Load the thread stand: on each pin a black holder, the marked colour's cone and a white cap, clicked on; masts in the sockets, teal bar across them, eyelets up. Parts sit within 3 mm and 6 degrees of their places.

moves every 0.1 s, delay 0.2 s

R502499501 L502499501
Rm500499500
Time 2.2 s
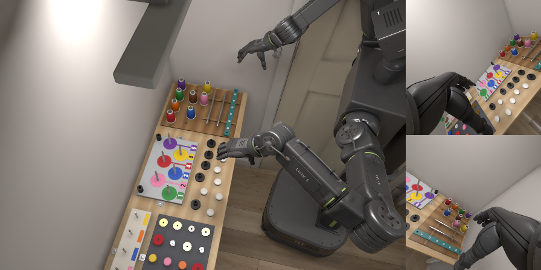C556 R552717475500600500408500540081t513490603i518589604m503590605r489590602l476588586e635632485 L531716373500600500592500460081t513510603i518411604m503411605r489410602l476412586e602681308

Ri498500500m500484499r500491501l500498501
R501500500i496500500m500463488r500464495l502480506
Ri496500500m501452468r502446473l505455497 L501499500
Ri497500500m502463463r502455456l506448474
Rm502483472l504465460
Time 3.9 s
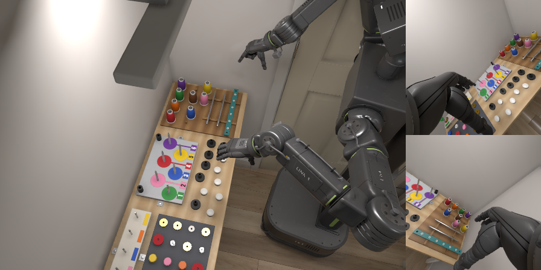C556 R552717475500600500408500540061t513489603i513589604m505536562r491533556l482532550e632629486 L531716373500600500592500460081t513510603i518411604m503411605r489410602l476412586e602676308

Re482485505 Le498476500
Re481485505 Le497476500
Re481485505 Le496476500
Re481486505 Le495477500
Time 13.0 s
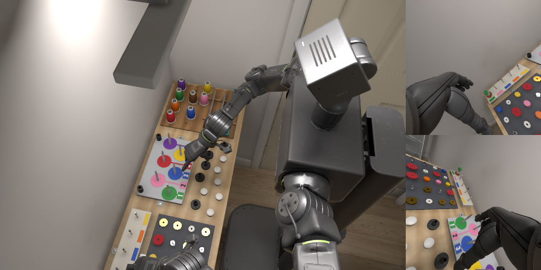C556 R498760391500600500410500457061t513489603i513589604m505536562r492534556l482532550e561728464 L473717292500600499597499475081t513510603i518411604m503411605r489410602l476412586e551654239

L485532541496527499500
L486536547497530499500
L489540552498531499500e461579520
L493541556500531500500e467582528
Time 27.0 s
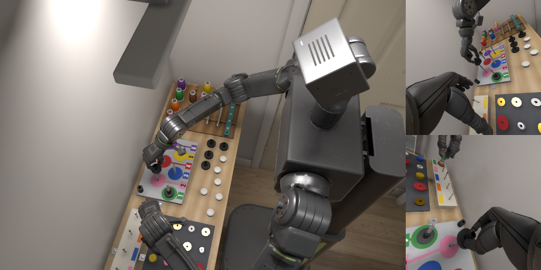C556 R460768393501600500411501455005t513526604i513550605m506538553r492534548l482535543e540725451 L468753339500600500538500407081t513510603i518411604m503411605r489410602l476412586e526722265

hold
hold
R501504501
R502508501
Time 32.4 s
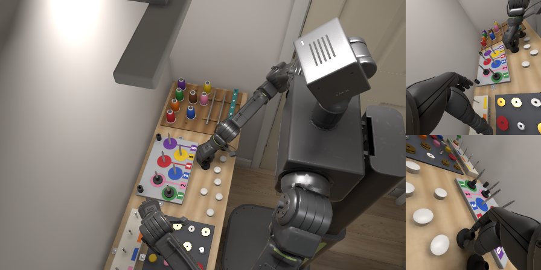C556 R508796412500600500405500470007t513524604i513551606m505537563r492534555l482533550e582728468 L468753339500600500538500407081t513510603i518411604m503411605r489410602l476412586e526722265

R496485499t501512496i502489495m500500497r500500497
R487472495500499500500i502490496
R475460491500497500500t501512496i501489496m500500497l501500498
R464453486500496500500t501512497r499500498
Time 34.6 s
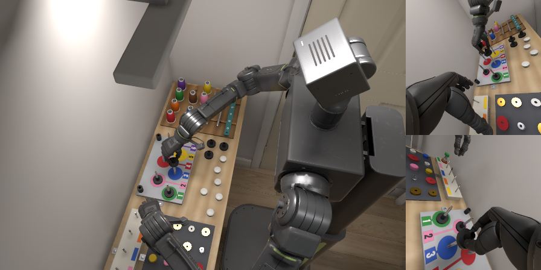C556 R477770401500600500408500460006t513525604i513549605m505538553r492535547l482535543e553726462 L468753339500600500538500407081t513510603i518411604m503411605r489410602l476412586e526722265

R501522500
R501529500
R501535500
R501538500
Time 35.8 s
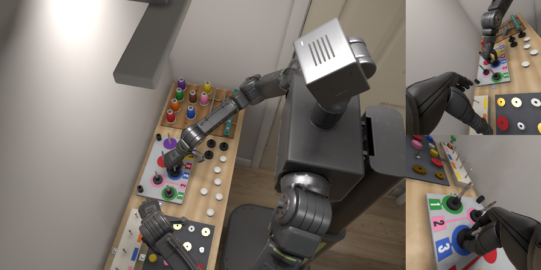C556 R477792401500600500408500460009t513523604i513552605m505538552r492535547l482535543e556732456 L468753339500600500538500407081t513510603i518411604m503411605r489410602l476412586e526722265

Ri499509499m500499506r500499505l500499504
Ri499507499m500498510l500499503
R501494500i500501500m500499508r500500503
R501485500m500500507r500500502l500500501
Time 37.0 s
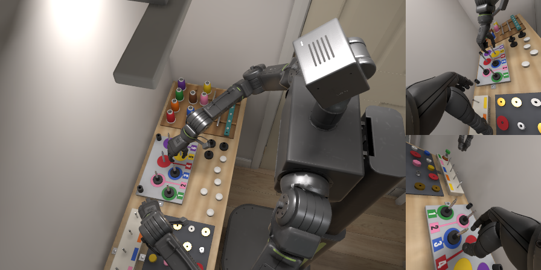C556 R483772406500600500407500463018t513518604i513560606m505537564r492534555l482533550e559727464 L468753339500600500538500407081t513510603i518411604m503411605r489410602l476412586e526722265

R551528534500507499500
R550530533500506500500
R545528529500506500500
R535525522500505500500
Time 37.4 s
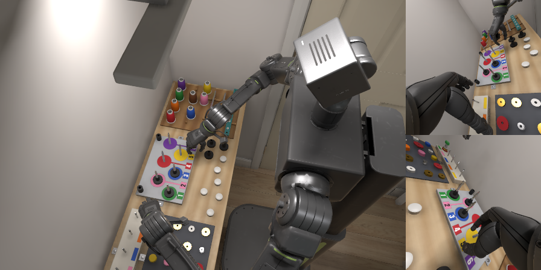C556 R500779417500600500404500471017t513518604i513560606m505537563r492534555l482533550e575723473 L469753339500600500538500407081t513510603i518411604m503411605r489410602l476412586e526722265

R522518514500504500500
R511510507
hold
hold
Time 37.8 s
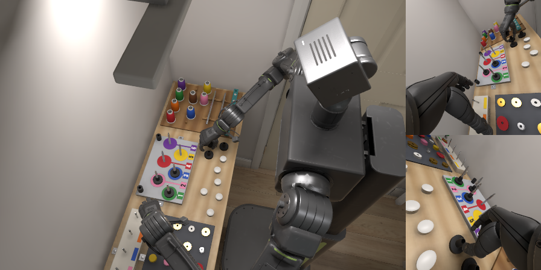C556 R511787424500600500403500477017t513518604i513560606m505536563r492534555l482533550e587719477 L469753339500600500538500407081t513510603i518411604m503411605r489410602l476412586e526722265

hold
R501510499
R500519499t500502500i500496500
R500523499t500504500i500494500
R500520500t500504500i500494499
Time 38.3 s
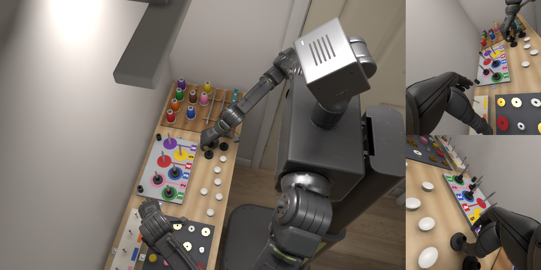C556 R512789425500600500403500477017t513518604i513560606m505536563r492534555l482533550e588719477 L468753339500600500538500407081t513510603i518411604m503411605r489410602l476412586e526722265

R501512500t500504500i500494499
R501506500t499504500i500494500
Ri500496500
Rt500503500i501496500
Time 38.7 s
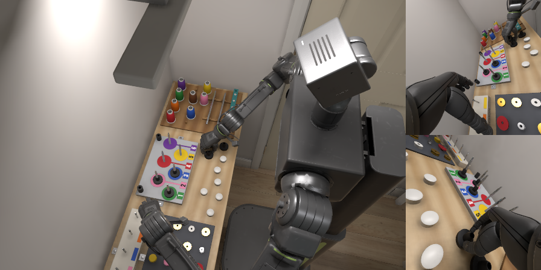C556 R512796425500600500403500477010t513522604i513554605m505536562r492534555l482533550e588722474 L468753339500600500538500407081t513510603i518411604m503411605r489410602l476412586e526722265

Rt501500500i500499500
Rt501505499i501495499m500500499
Rt501509498i501490497m500500497r500500498l500500498
R501498500t501512497i502488496
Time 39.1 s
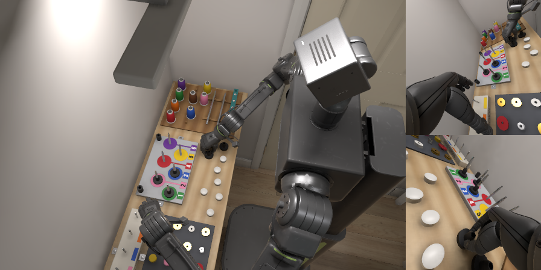C556 R512796425500600500403500477007t512524605i513551606m505536562r492534555l482533550e588723474 L468753339500600500538500407081t513510603i518411604m503411605r489410602l476412586e526722265

R501490500m500500497r500500497l501500498
R500479500t501513496i502488496m500500497l501500498
R499462499r500500498
R495449498m500500497r500500498l500500498
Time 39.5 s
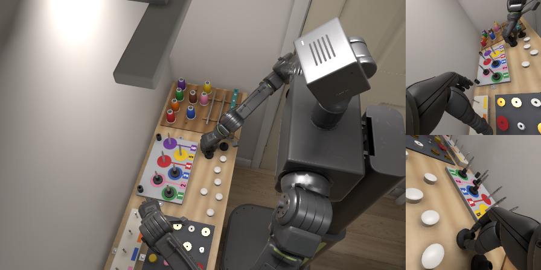C556 R512795425500600500403500477005t513525604i513549605m505536560r492534553l482533548e588722474 L468753339500600500538500407081t513510603i518411604m503411605r489410602l476412586e526722265

R482446496500499500500r499500498l500500498
R467451493500498500500e469492506
R453464490500496499500t501511497m500500498r500500498l500500498e458503496
R443475488500495500500e451509488
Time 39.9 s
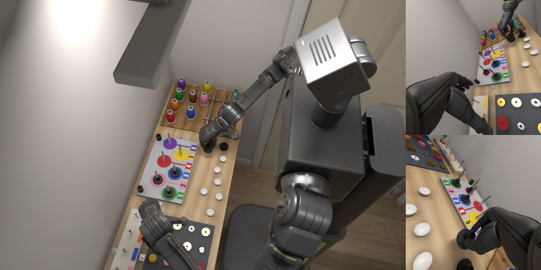C556 R509781424500600500403500477004t513526604i513550606m505537556r492533551l483533546e587717478 L469753339500600500538500407081t513510603i518411604m503411605r489410602l476412586e526722265

R438483487500495500500
R436487486500495500500m500501498r500501499l500501499
R436489486500496500500
R438491487500496501500
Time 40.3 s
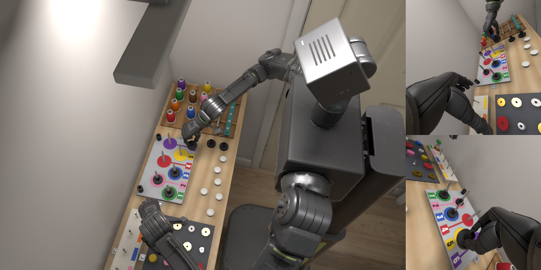C556 R491771421501600500404501472005t513526604i513549605m505537555r492533549l482533544e571719475 L468753339500600500538500407081t513510603i518411604m503411605r489410602l476412586e526722265

R449496489500496501500
R463500492500497501500t501512496r499501499l500501499
R479501496500498501500
hold
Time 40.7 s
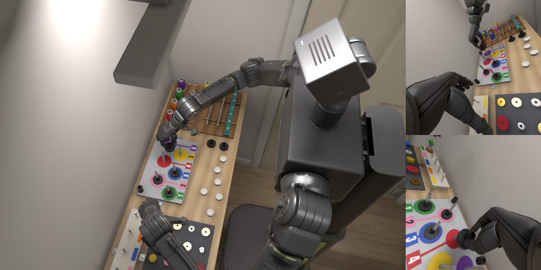C556 R470768417501600500405501467005t513526604i513549605m505538553r492534548l482534544e554721467 L468753339500600500538500407081t513510603i518411604m503411605r489410602l476412586e526722265

hold
Rr500501499
R501500500
hold
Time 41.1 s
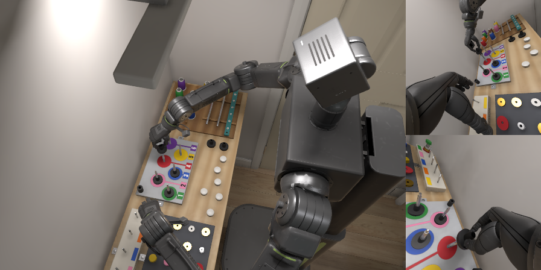C556 R465768416501600500406501466005t513526604i513549605m505538553r491535547l482535543e549721464 L468753339500600500538500407081t513510603i518411604m503411605r489410602l476412586e526722265

hold
R501503500
R501507499
R502512499
R502515500
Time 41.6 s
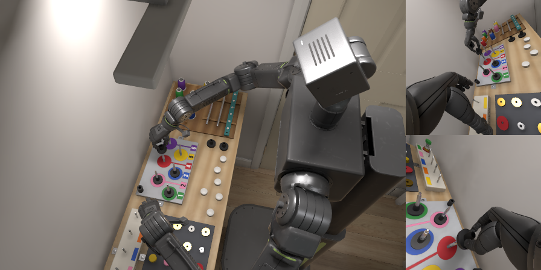C556 R464769416500600500406500466005t513526604i513549605m505538553r491536547l482535543e550721464 L468753339500600500538500407081t513510603i518411604m503411605r489410602l476412586e526722265

R501518500
R501521501
R501528500
R501535500
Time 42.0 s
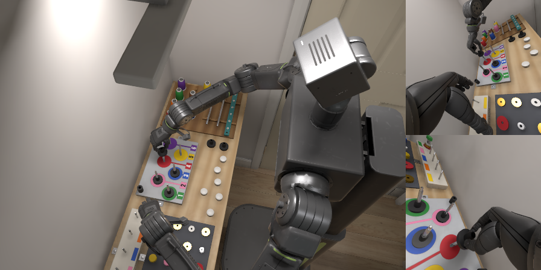C556 R464774415500600500406500466005t513526604i513549605m505538553r491536547l482535543e550723463 L468753339500600500538500407081t513510603i518411604m503411605r489410602l476412586e526722265

R501539500
R501537500t501509498i501491497
R501527500t500503499i500497499
R502518499t500499500i500501500
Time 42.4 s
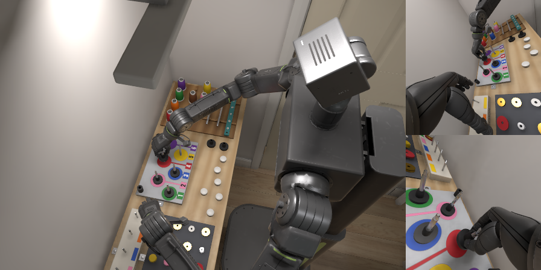C556 R464786415501600500406501466005t512526604i513549605m505538553r491536547l482535543e550726459 L468753339500600500538500407081t513510603i518411604m503411605r489410602l476412586e526722265

R501509499i500502500
Rt500498500i500502500
Rt500498500i500502500
Rt500494500i499507500m500500502r500499501l500500501
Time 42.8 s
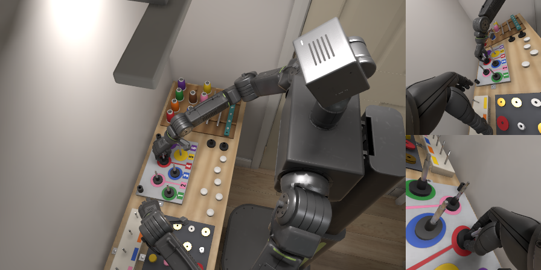C556 R464792416501600500406500466008t512524604i513551606m505538552r491536547l482535543e550728457 L468753339500600500538500407081t513510603i518411604m503411605r489410602l476412586e526722265

Rt500494500i499511500m500498504r500498503
Rt500497500i499511499m500500506r500500504l500498504
Ri500506499m500500510r500499503l500499503
R501497499i500501500m500501510r500499505l501498505
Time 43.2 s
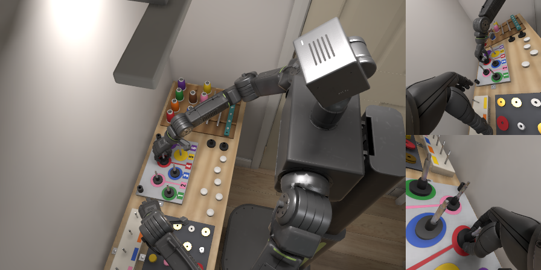C556 R464793416500600500406500466017t512519604i512559606m505537554r491534548l481535543e550728456 L468753339500600500538500407081t513510603i518411604m503411605r489410602l476412586e526722265

R501489499i500498500m500501509r500499504
R501478500m500501506r500500504l501499503
R501461500i500498500r500500502
R503447500l500500501e499483519
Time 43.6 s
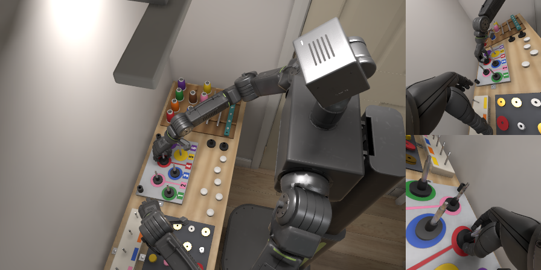C556 R465791416501600500406500466018t512519604i512562605m505537565r492534554l482533549e551728457 L468753339500600500538500407081t513510603i518411604m503411605r489410602l476412586e526722265

R515444504500501500500m500501500
R530453509500503500500m500500497
R546473514500504500500
R557493518500505500500
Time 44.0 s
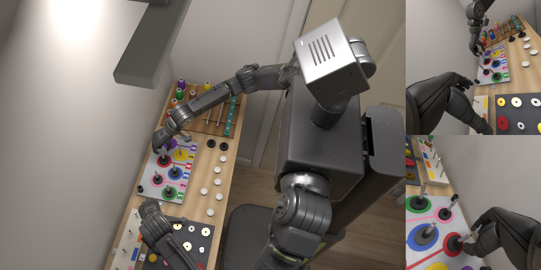C556 R467775416500600500406500467018t512519604i512560605m505538567r492534555l482533550e551724463 L468753339500600500538500407081t513510603i518411604m503411605r489410602l476412586e526722265

R563509519500506499500m500500498
R564516520500506499500m500499498
R564519520500506499500
R564520519500506499500
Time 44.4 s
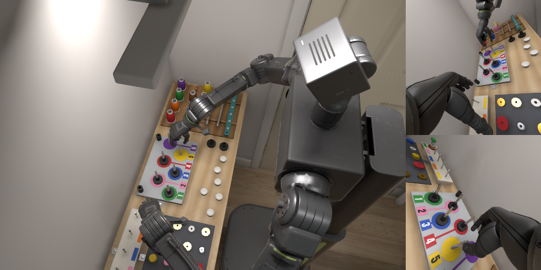C556 R485772422500600500404500473018t512519604i513560605m505538564r492533555l482533550e566721472 L469753339500600500538500407081t513510603i518411604m503411605r489410602l476412586e526722265

R563520519500506500500
R563520519500505500500
R562520519500505500500
R560520517500504499500
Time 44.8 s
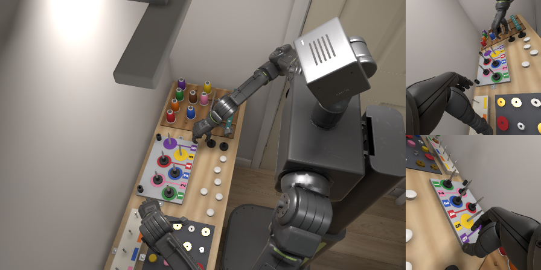C556 R507779428500600500402500480017t512519604i513560605m505537563r492533555l482533550e584716479 L468753339500600500538500407081t513510603i518411604m503411605r489410602l476412586e526722265

R549519514500504499500e526479508
R536517510500503499500
R520511506
hold
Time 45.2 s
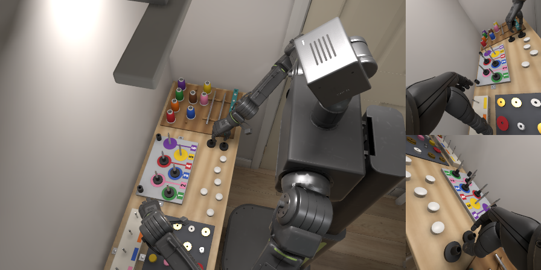C556 R525786434500600500401500485017t512519604i513560605m505537563r492533555l482533550e598708482 L469753339500600500538500407081t513510603i518411604m503411605r489410602l476412586e526722265

R503501500500501500500
hold
hold
hold
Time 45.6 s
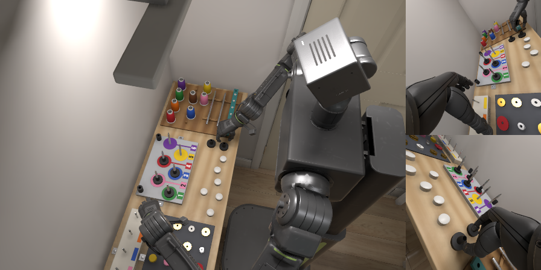C556 R529788435500600500401500486017t512519604i513560605m505537563r492533555l482533550e600706483 L468753339500600500538500407081t513510603i518411604m503411605r489410602l476412586e526722265

R500510500
R499520500t500502500i500498500
R499523500t500505500i500496500
R499520499i500496500
R500512499t500504500i500496500
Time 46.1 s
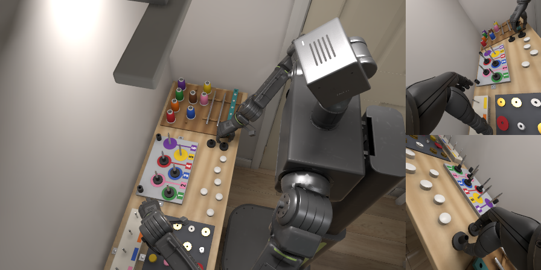C556 R529791435500600500401500486017t512519604i513560605m505537563r492533555l482533550e600708482 L468753339500600500538500407081t513510603i518411604m503411605r489410602l476412586e526722265

Rt500504500i500496500
Ri500496500
R501500500t500504500i500496500
Rt500504500i500495500
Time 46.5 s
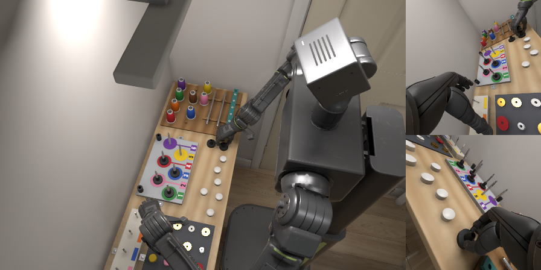C556 R528796435500600500401500486009t512524604i513555605m505537563r492533555l482533550e600712479 L468753339500600500538500407081t513510603i518411604m503411605r489410602l476412586e526722265

Rt500501500i500498500
R499494500t501504499i501495499m500500499
R497485499t501509497i501492497m500500497r500500498l500501498
R487474496500499500500t502512496i502489496l501500498
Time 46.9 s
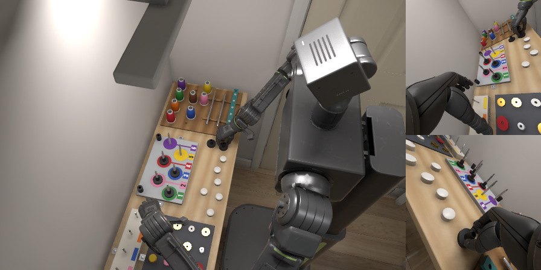C556 R528796435500600500401500486006t512526605i513552606m505537563r492533555l482533550e600712479 L468753339500600500538500407081t513510603i518411604m503411605r489410602l476412586e526722265

R473464492500497500500t501511496m500500497r500500497
R459460488500496500500t501512496i502488496m500500497l501501498
R448462486500495500500r500500498l501500498
R442466484500495500500m500500497r500500498
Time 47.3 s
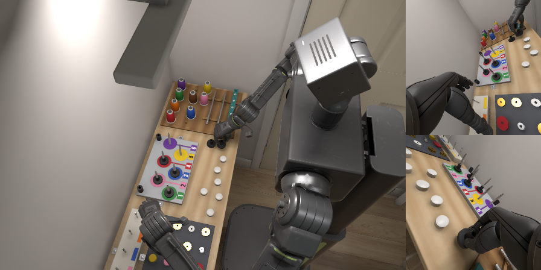C556 R524789434500600500401500486004t513527604i513551605m505537560r492533553l482533548e597710481 L469753339500600500538500407081t513510603i518411604m503411605r489410602l476412586e526722265

R440469483500494500500r500500498l500500498
R439471483500494500500
R439472483500495501500m500500498r500500498l500500498
R445476484500496501500
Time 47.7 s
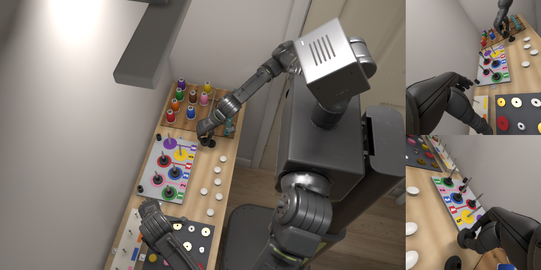C556 R505777429501600500402501480004t512528604i513551605m505537556r492533551l483533546e584714480 L468753339500600500538500407081t513510603i518411604m503411605r489410602l476412586e526722265

R456484487500496501500
R471491491m500500498r500501499l500501499
R485496496500498501500
hold
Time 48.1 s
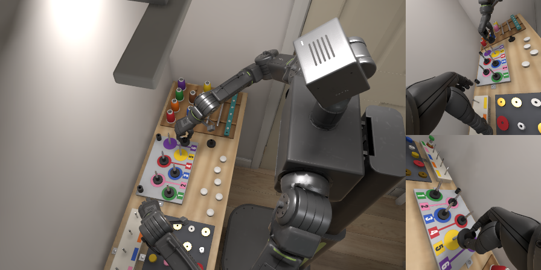C556 R486769424501600500403501474004t512528604i513551605m506537555r492533549l482533544e568719475 L468753339500600500538500407081t513510603i518411604m503411605r489410602l476412586e526722265

hold
Rm500501499r500501499l500501499
hold
R501500500
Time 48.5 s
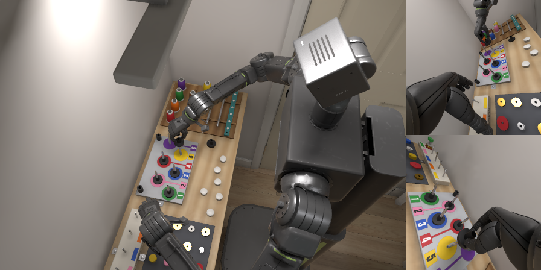C556 R482768423500600500404500473004t512528604i513551605m506537553r492534548l482534543e565720473 L469753339500600500538500407081t513510603i518411604m503411605r489410602l476412586e526722265

R502503499
R503507499r499501499
R503512499e500501499
R502515500
R501518500
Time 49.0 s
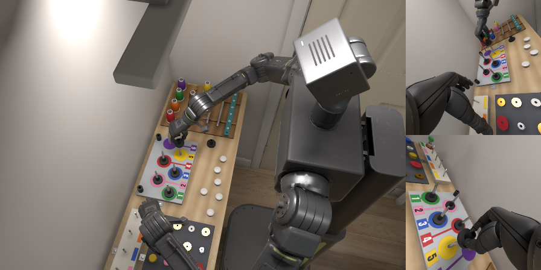C556 R482770423500600500404500473005t512528604i513551605m506538552r492535547l482535543e565720473 L468753339500600500538500407081t513510603i518411604m503411605r489410602l476412586e526722265

R501521500
R501529500
R501535500
R501538500
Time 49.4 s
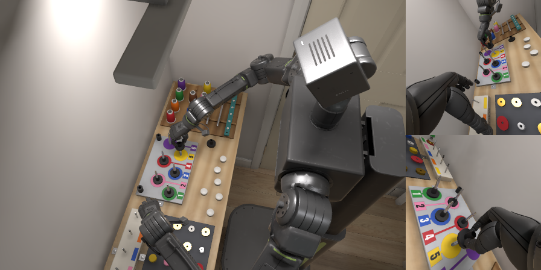C556 R482777423500600500404500473005t512528604i513551605m506538552r491536547l482535542e566721472 L468753339500600500538500407081t513510603i518411604m503411605r489410602l476412586e526722265

R501536500500500500500t502509498i501491498
R501528500t500503499i500497499
R502519498t499500500i500501500
Rt499499500i500502500
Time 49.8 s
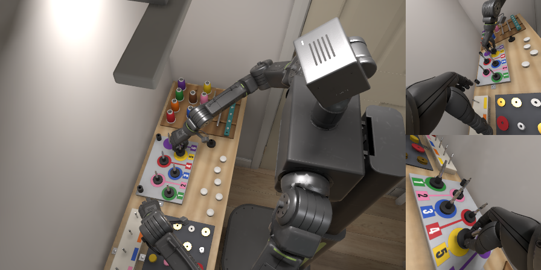C556 R482789423500600500404500473005t513526604i513550605m505539551r491536547l482535542e566725469 L469753339500600500538500407081t513510603i518411604m503411605r489410602l476412586e526722265

Rt500498500i500502500
Rt500498500i500502500
Rt500494500i500506500m500500502r500499501l500500501
Ri500506500m500499507r500498503
R501500499m500499506r500500504l500499503
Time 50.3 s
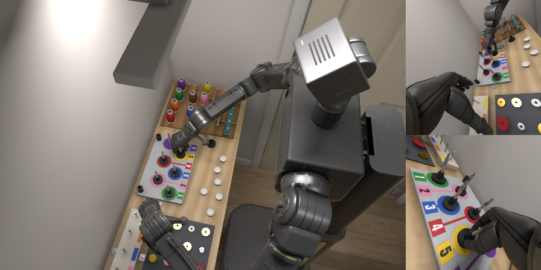C556 R482792423500600500404500473009t512525604i513554605m505538551r491536547l482535542e566727467 L468753340500600500538500407081t513510603i518411604m503411605r489410602l476412586e526722265

Rm500499508r500499503l501498505
R501498499t501499500m500500506r500500505
R501491498i500501500m500500507l500500502
R501480499m500501508r500500504l500500501
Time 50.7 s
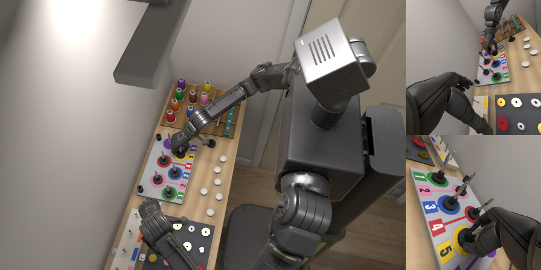C556 R482792423500600500404500473016t512520604i513559605m505537557r491535550l482534545e566727467 L468753339500600500538500407081t513510603i518411604m503411605r489410602l476412586e526722265

R501463499t500499500m500501507r500500502l500500501
R503450500l501499502
R510448503500501500500m500501502l500500501
R521458509500503500500m500501498l500500501
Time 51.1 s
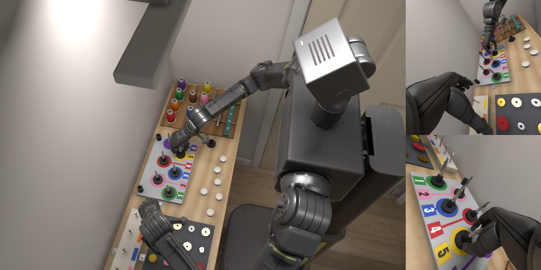C556 R482787423500600500404500473017t513519604i513560605m505537567r491534555l482533548e566725469 L468753339500600500538500407081t513510603i518411604m503411605r489410602l476412586e526722265

R534481517500505500500m500500496l500500501
R544503522500505500500
R550518525500505500500
R551525524500505500500m500499498
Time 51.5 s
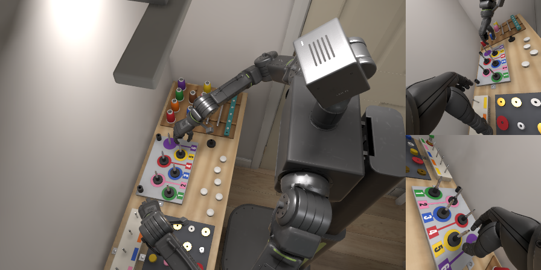C556 R488773426500600500403500476018t513519604i513560605m505538566r491534555l482533550e571719475 L468753339500600500538500407081t513510603i518411604m503411605r489410602l476412586e526722265

R550528524500505499500
R547528522500505499500
R537525517500505499500
R526519512500504500500
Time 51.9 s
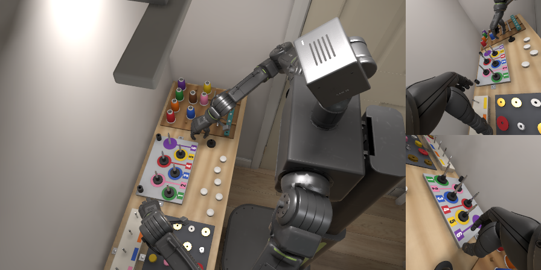C556 R504780434500600500402500482018t513519604i513560605m505537563r491534555l482533550e586714480 L469753339500600500538500407081t513510603i518411604m503411605r489410602l476412586e526722265

R514512506
R507505503
hold
hold
